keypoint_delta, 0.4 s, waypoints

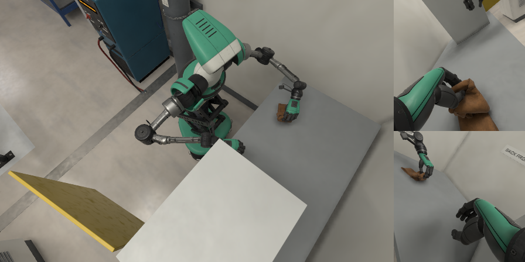R 170 1027 340, 37 93 -3, 93 -37 -6, 32, tips 15 23 124, 21 70 125, 4 70 125, -13 71 122, -27 72 109. L 520 1140 581, -8 97 -24, 28 25 93, 3, tips 19 -43 121, 23 -62 127, 5 -59 126, -13 -53 122, -28 -54 109. Base. Camera 1993, -5 91 40, 100 5 0

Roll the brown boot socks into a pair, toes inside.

R500500500496502501505498500t500500500i500500500m500501500r500501500l500501500 L520501572481476431486468443t502466479i496529487m500514493r500500500l500501500 B500500500
